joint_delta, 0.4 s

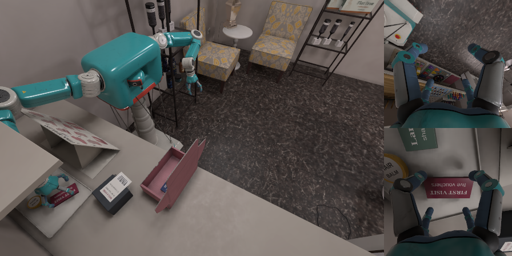R joints 86 125 -114 93 109 -66 -48, 220 -696 897, -1 1 -100, 90 43 0, 99, tips 0 -57 123, 56 0 123, 0 56 123, -56 0 123. L joints 35 77 -51 144 54 -82 -15, 319 301 824, 26 0 -97, -1 100 0, 96, tips 0 54 123, 55 0 123, 0 -55 123, -55 0 123. Torso joints 400. Base. Camera 853 -612 1696, -32 53 -79, 85 53 1

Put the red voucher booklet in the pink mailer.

R482475457500513563498501t500500500i500500500m500500500r500500500 L500500500500500500500501t500499500i501500500m500500500r500500500 B500500500
